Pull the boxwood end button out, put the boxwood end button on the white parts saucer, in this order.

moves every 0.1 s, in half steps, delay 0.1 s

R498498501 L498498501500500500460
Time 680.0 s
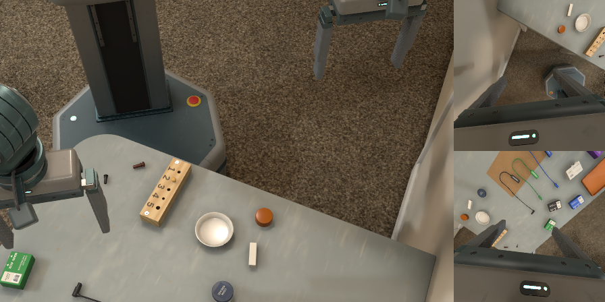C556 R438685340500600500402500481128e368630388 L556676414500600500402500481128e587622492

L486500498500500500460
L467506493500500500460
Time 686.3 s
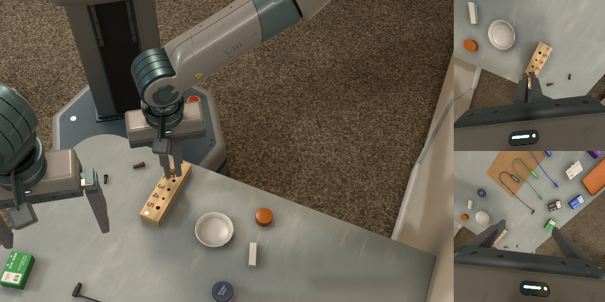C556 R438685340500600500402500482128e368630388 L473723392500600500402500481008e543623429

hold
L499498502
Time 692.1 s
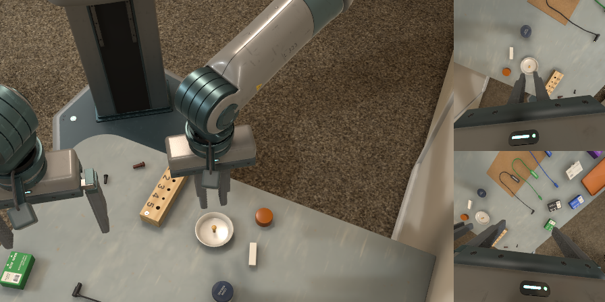C556 R438685340500600500402500482128e368630388 L494708367500600500402500481022e547622432

hold
hold
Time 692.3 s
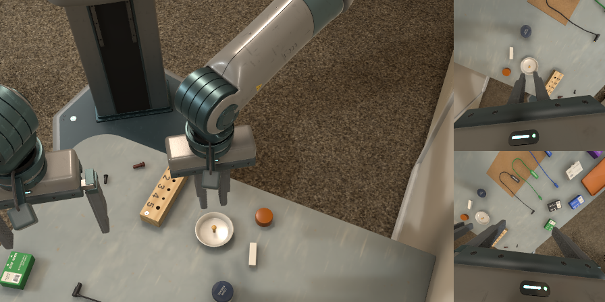C556 R438685340500600500402500482128e368630388 L494708367500600500402500481022e547622432

hold
hold
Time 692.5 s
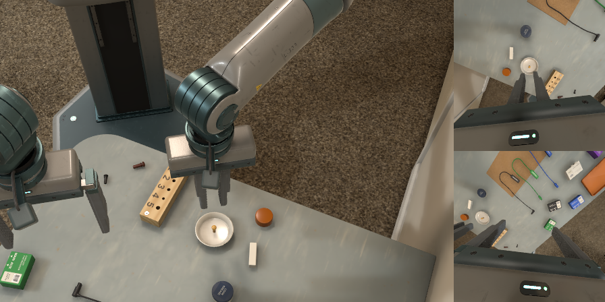C556 R438685340500600500402500482128e368630388 L494708367500600500402500481022e547622431

hold
hold
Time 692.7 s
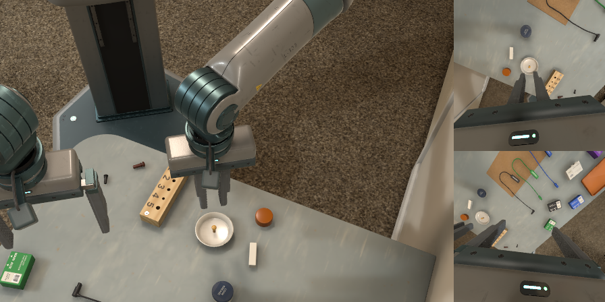C556 R438685340500600500402500482128e368630388 L494708367500600500402500481022e547622431

done
